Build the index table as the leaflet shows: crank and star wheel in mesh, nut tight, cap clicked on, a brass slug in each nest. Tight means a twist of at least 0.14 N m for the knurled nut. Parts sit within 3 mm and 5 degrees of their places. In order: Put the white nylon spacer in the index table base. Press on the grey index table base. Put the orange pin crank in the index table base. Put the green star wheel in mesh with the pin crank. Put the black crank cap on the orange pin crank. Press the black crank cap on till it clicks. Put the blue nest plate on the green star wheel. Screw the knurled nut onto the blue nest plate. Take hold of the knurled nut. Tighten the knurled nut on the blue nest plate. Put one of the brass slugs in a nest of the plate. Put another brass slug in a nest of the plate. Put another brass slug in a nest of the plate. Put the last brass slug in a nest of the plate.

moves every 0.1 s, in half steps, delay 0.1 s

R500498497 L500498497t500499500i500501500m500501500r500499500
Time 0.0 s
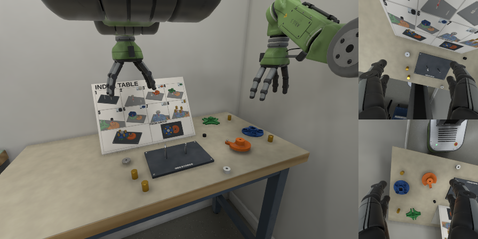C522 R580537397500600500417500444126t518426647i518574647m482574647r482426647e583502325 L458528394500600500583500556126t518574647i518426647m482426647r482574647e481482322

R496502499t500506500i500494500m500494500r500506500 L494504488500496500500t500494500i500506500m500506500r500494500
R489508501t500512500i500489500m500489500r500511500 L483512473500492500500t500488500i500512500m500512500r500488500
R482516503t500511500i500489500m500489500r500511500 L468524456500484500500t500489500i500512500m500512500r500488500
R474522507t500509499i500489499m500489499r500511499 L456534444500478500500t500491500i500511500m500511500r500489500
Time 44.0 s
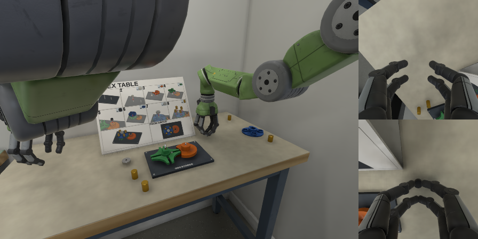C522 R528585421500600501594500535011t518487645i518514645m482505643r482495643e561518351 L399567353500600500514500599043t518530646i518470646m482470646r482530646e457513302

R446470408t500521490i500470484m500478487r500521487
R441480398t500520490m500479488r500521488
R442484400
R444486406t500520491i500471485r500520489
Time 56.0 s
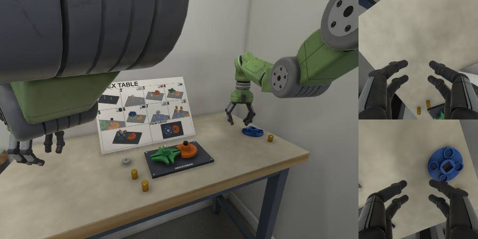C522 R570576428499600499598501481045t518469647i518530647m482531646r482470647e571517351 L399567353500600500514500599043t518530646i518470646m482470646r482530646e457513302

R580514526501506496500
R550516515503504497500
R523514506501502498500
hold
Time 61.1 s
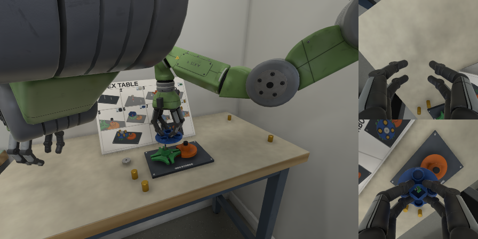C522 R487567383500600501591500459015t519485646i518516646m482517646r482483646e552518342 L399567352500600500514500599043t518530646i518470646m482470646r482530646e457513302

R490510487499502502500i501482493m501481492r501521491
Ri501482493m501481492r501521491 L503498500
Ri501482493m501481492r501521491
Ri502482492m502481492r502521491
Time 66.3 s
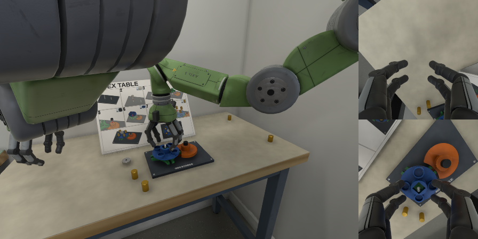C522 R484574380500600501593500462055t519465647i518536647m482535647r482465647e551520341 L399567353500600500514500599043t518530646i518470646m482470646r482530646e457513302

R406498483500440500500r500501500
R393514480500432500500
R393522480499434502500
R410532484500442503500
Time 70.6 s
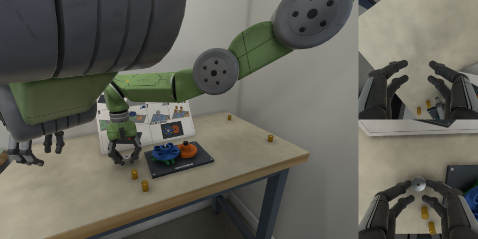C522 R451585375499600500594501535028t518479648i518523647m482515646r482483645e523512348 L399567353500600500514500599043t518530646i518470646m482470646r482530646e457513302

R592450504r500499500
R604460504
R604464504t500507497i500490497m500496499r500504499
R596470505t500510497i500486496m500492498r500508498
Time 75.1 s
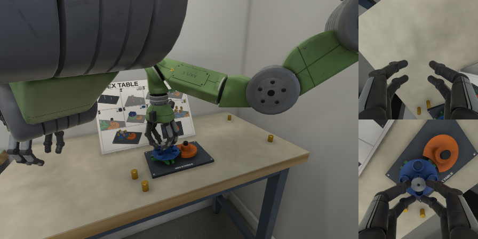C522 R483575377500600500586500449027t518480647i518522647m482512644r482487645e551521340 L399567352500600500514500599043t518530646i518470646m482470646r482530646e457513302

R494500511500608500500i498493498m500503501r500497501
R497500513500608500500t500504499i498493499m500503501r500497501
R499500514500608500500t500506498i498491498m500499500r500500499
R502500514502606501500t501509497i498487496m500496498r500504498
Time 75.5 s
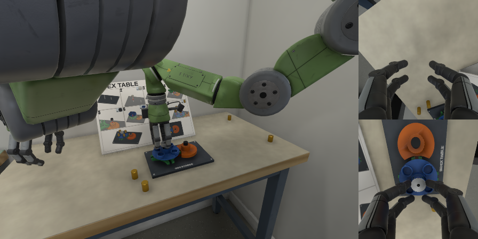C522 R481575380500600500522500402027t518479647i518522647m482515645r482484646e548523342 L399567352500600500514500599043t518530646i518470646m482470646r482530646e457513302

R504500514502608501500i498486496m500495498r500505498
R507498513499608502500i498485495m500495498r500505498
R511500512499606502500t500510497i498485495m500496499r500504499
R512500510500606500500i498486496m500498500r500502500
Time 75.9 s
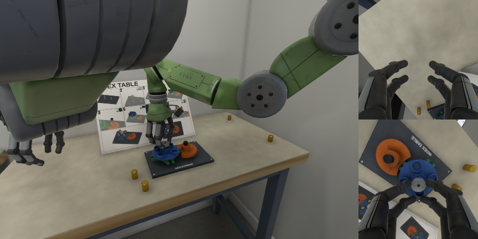C522 R482575383500600500444500417026t519480647i518522647m482510643r482488643e548524344 L399567352500600500514500599043t518530646i518470646m482470646r482530646e457513302

R514498508501608498500t500508497i498487496m500501500r500500501
R516500505500608500500t500507498i498489497m500503501r500497501
R517500504502608501500t500506499i498491498m500505502r500495502
R518498499500608500500t500505499i498492498m500505502r500495502
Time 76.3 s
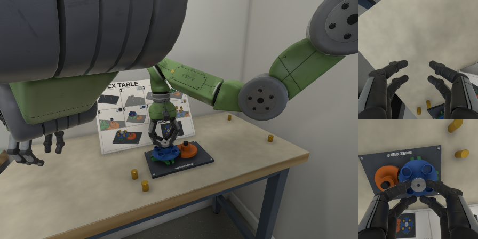C522 R485575384500600500401500484026t519480647i518522647m482511644r482488644e549526344 L399567352500600500514500599043t518530646i518470646m482470646r482530646e457513302

R517500495500606500500i498493498m500505501r500495501
R516500493500606500500t500504499i498493498m500504501
R515500491500606500500t500503499i499494499r500497501
R512500492500592500500i499494499
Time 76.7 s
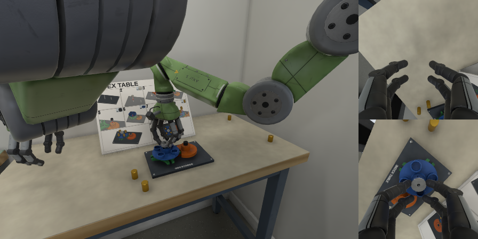C522 R488575384500600500420500560027t519480647i518523647m482516645r482483645e551528342 L399567352500600500514500599043t518530646i518470646m482470646r482530646e457513302

R508500491500572500500t500505498i499490497m500498499r500501499
R505500494500542500500t500506498i499490497m500497499r500503499
Ri499490497
Rt500508498i499487496m500496499r500504499
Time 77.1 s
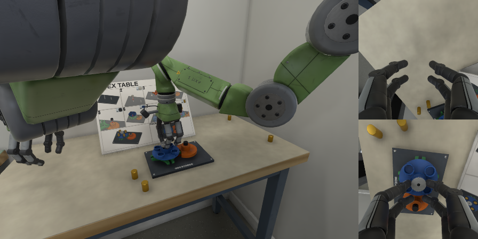C522 R489575382500600500454500589027t519480647i518522647m482515645r482484645e553529341 L399567352500600500514500599043t518530646i518470646m482470646r482530646e457513302

Rt500506498i499490497m500499500r500501500
Rt500504499i499494498m500501500r500499500
R503498500t500501499i500498499r500499500
R503498503t500499500i500501500r500498500
R503498503500498500500t500499500i500501500m500502500r500498500
R503498503500494500500t500498500i500502500m500502500r500497500
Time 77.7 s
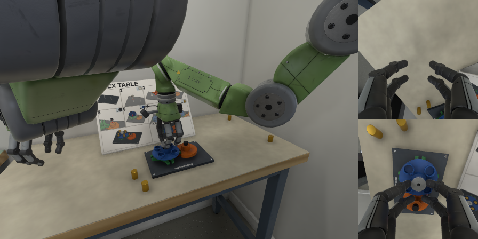C522 R489575382500600500454500589029t519479647i518523647m482514645r482485645e552529342 L399567352500600500514500599043t518530646i518470646m482470646r482530646e457513302

R499498504500470500500t500498500i500503500m500503500r500497500
R497498507500440500500t500495500i500506500m500508501r500494501
R494498508500416500500t500496499i500503499m500509501r500493501
R489500507500398500500m500508501r500493501
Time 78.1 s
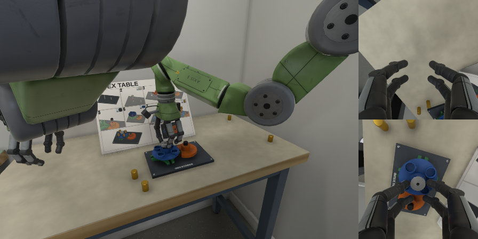C522 R488575384501600500434500575035t519475647i518526647m482518645r482481645e552528342 L399567352500600500514500599043t518530646i518470646m482470646r482530646e457513302

R486500504500392500500i500499500m500505501r500495501
R485498503499392502500m500503501
R487498500499392502500
R487498497500390500500
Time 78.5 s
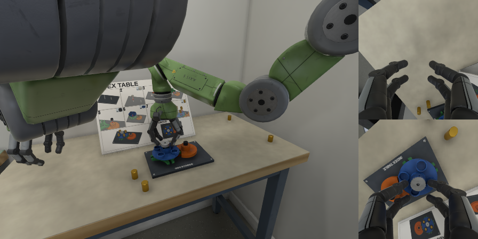C522 R485575385500600500400500507039t519473646i518527647m482526646r482474646e549526344 L399567353500600500514500599043t518530646i518470646m482470646r482530646e457513302

R488498493500392500500r500499500
R488498490502392501500
R490498487502390501500
R494498485500392500500
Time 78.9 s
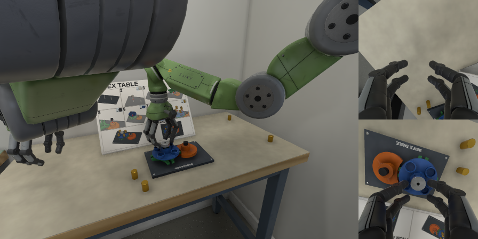C522 R482575384500600500428500431038t519473646i518527647m482526647r482473646e547525344 L399567353500600500514500599043t518530646i518470646m482470646r482530646e457513302

R498500483500392500500
R501500483500392500500
R503498484500390500500
R505498484500390500500
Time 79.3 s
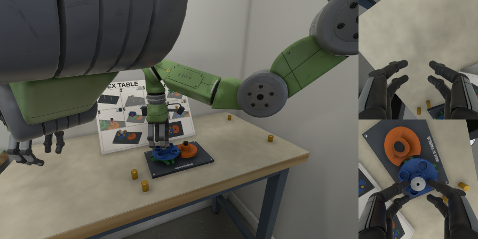C522 R481575381500600500501500400038t519473646i518527647m482526647r482473646e548523343 L399567352500600500514500599043t518530646i518470646m482470646r482530646e457513302

R510498485500390500500
R514500486500392500500
R514500488500392500500
R518500491500392500500
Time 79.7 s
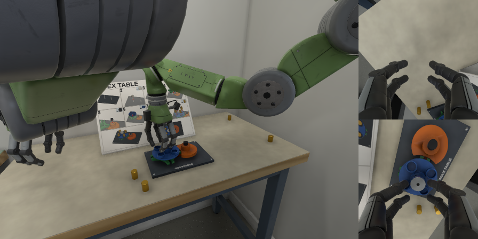C522 R482575377500600500574500433038t519473646i518527647m482526647r482473646e550522341 L399567352500600500514500599043t518530646i518470646m482470646r482530646e457513302

R518500494500390500500
R518498499500392500500
R519498502500392500500
R517500504500390500500
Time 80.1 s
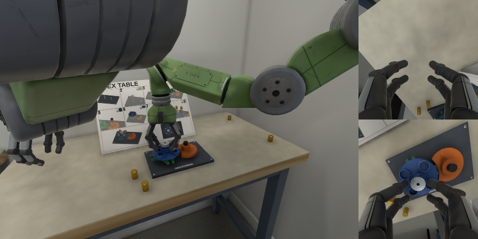C522 R485575376500600500600500509038t519473646i518527647m482526647r482473646e553521339 L399567352500600500514500599043t518530646i518470646m482470646r482530646e457513302

R517500508500390500500
R515498510500394500500
R511498509500408500500
R508500509500426500500
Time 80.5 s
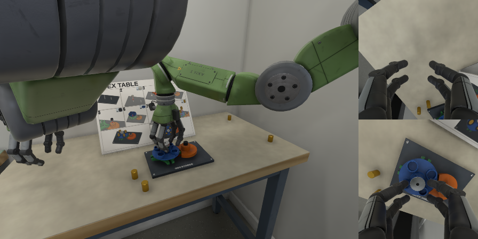C522 R489575378500600500561500579038t519473646i518527647m482526647r482473646e555519339 L399567352500600500514500599043t518530646i518470646m482470646r482530646e457513302

R503500505500458500500
R503498500500486500500
hold
R503498500
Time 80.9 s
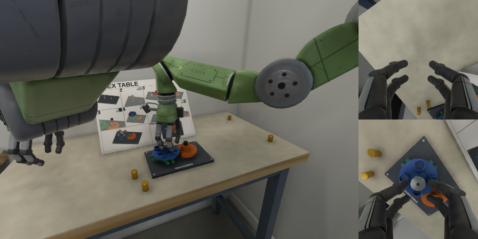C522 R489575379500600500530500595038t519473646i518527647m482526647r482473646e555517339 L399567353500600500514500599043t518530646i518470646m482470646r482530646e457513302

R503500500t500502500i500496500m500497500r500502500
Rt500504500i500494500m500495500r500505500
Rt500504500
R503498500500502500500t500504500i500495499m500495500r500505500
R501498498500508500500t500504500i500499499r500504500
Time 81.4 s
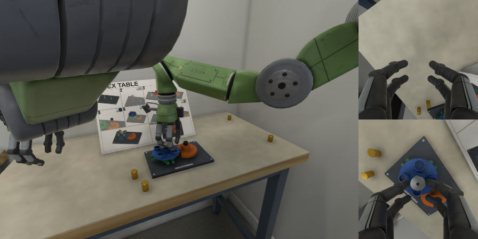C522 R489575379500600500530500595031t519476646i518523647m482523647r482477646e555517339 L399567353500600500514500599043t518530646i518470646m482470646r482530646e457513302

R499500494500532500500t500502499i500495498m500497499r500503499
R498500490500562500500t500508497i500487495m500489496r500510496
R494498488500588500500t500513495i500479492m500482492r500517493
R492498488500604500500t500514495i500478492m500482493r500517493
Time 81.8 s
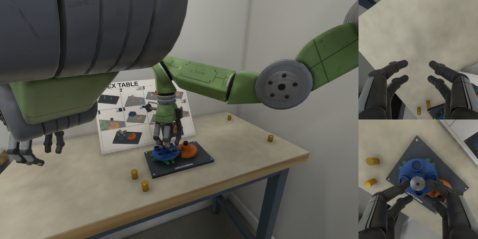C522 R489575378500600500553500585028t519478646i518521646m482517645r482482645e555518339 L399567352500600500514500599043t518530646i518470646m482470646r482530646e457513302

R488498490500612500500t500515495i500478492r500512495
R485498493502614501500r500507498
R484498497502614501500
R484498500500614500500i500478492
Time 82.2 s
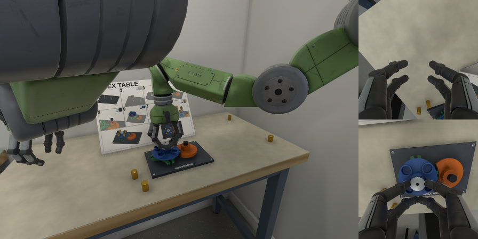C522 R486575376500600500598500519025t518478646i518520646m482505641r482493641e554521339 L399567353500600500514500599043t518530646i518470646m482470646r482530646e457513302

R485498506500614500500
R487498510500614500500
R490498512500614500500
R492498514500614500500t500513495i500479492m500495498r500505498
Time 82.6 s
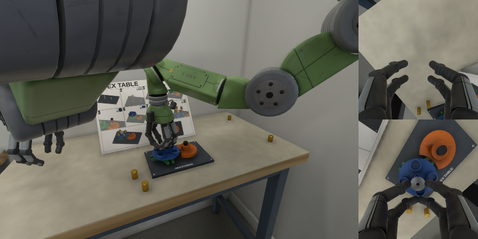C522 R482575377500600500579500438025t518479646i518520646m482505641r482493642e550522341 L399567352500600500514500599043t518530646i518470646m482470646r482530646e457513302

R495498516502614501500t500513496i500480493m500496499r500504499
R499498517502614501500t500512496m500497499r500503499
R503498518500614500500i500481493
R506500518500614500500t500511496i500482494m500498499r500502499
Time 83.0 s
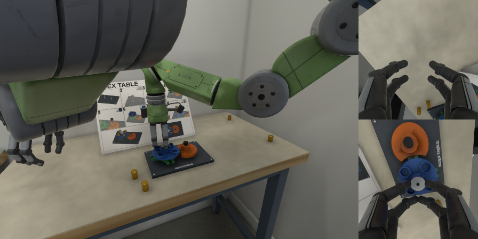C522 R481575380500600500505500400026t518479646i518520647m482506642r482493642e547524343 L399567352500600500514500599043t518530646i518470646m482470646r482530646e457513302

R510500516500614500500t500509497i500484495m500501500r500499500
R514498514500614500500t500508497i500485495
R517500511500614500500i500486496m500501501r500499501
R519500508500614500500r500499500
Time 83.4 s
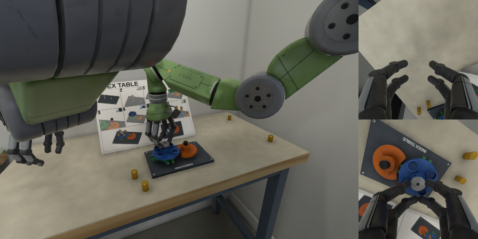C522 R482575384500600500427500431026t518479646i518521647m482507642r482492642e547525344 L399567352500600500514500599043t518530646i518470646m482470646r482530646e457513302

R520500504500614500500t500510497i499483495m500499500r500501500
R520500501501614498500i499483494m500498499r500502499
R521500496501612498500i499484494
R521500494500614500500t501509497i499485495m500500499r500500499
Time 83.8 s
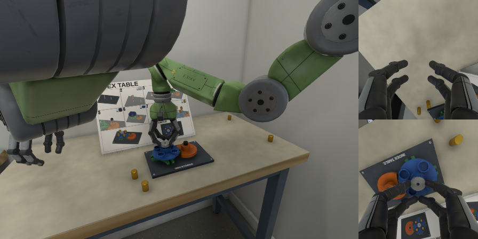C522 R485575385500600500401500510026t518479646i518521647m482507643r482492643e549527344 L399567352500600500514500599043t518530646i518470646m482470646r482530646e457513302

R518500491500614500500t501508497i499486495m500501500r500499500
R516500487500610500500t500507498i499487496m500502501r500498501
R511500486500596500500t500509497i499485495m500500501r500500501
R507500488500578500500t500512496i499481493m500496498r500505498
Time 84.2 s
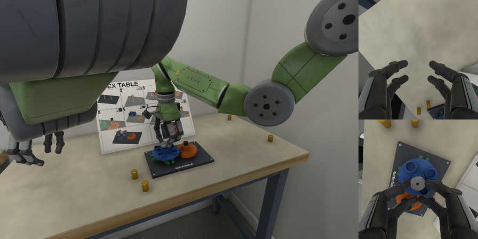C522 R489575383500600501442500582026t519478646i518520647m482508642r482491642e552529342 L399567352500600500514500599043t518530646i518470646m482470646r482530646e457513302

R506500492500544500500i499481494m500495498
Ri499482494m500497498r500503498
Rt500510497i499483495m500499500r500501500
Ri499485495m500500501r500499500
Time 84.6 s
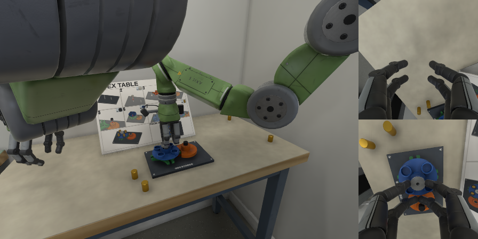C522 R489575382500600501475499597026t519479646i518520647m482506642r482493642e553530341 L399567353500600500514500599043t518530646i518470646m482470646r482530646e457513302

Rt500507498i499489497m500501500
Rt500502499i500496499m500500499
Rt500499500i500501500m500500499
Rt500499500i500501500m500501500r500499500
R502498501500494500500t500498500i500501500m500502500r500498500
R499498504500468500500t500498500i500502500m500503500r500497500
R498498509500438500500t500494500i500505500m500509502r500492502
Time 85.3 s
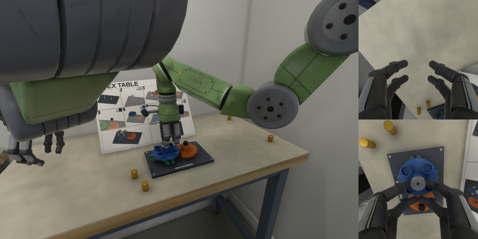C522 R490575382500600500473500596030t519477646i518523647m482508642r482491642e553530341 L399567352500600500514500599043t518530646i518470646m482470646r482530646e457513302

R494498511500412500500t500496500m500514503r500487503
R491498511500394500500t500498500i500503499m500514503r500487503
R488498508500388500500m500511503r500490503
R487500507500386500500r500494502
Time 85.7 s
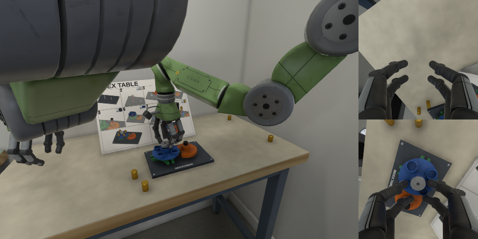C522 R488575384500600500423500563039t519472646i518527647m482520644r482480645e551528343 L399567353500600500514500599043t518530646i518470646m482470646r482530646e457513302

R485498503500386500500m500504501r500496501
R486498499500386500500
R485498496500388500500
R486498492499388502500
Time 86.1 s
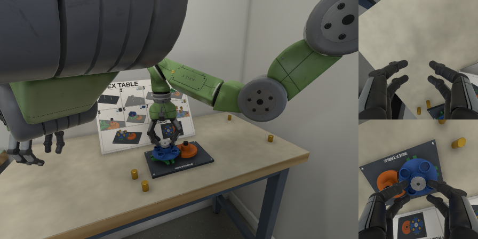C522 R484575385501600500402501482039t519473646i518527646m482526646r482474646e548526344 L399567353500600500514500599043t518530646i518470646m482470646r482530646e457513302

R489498488499388502500
R492500488500386500500
R494500485500386500500
R497498482500388500500
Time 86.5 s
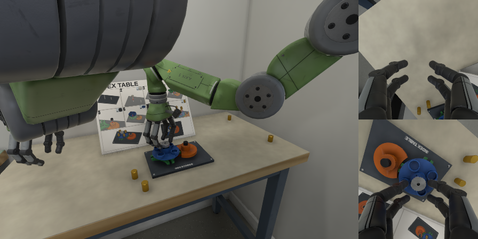C522 R481575383500600500449500414039t519473646i518527646m482527646r482473646e547525344 L399567352500600500514500599043t518530646i518470646m482470646r482530646e457513302

R501498483502388501500
R504498483502386501500
R509498482500386500500
R513500484500386500500
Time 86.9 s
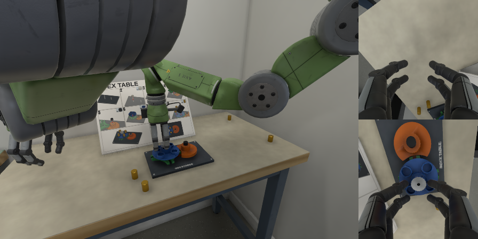C522 R481575379500600501531500405039t519473646i518527646m482527646r482473646e548524342 L399567352500600500514500599043t518530646i518470646m482470646r482530646e457513302

R514500488500386500500
R516498490500388500500
R519498492500388500500
R518500497500388500500
